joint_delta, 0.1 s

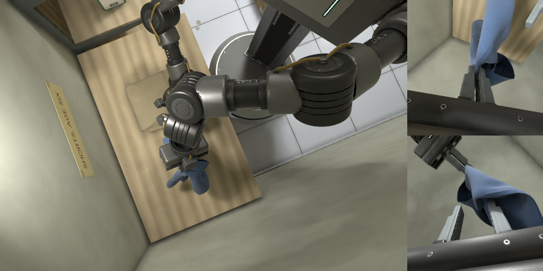R joints 35 19 -83 68 62 33 -91, 590 -59 299, 54 57 61, 84 -42 -35, 42. L joints 117 -18 -126 63 -67 17 -132, 650 -18 411, 41 17 -90, -79 56 -26, 4. Torso joints 890. Base. Camera 597 12 1226, -6 -4 -100, -54 84 0

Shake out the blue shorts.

R517492500501486483494500 L500499500499499501499496 B500500500
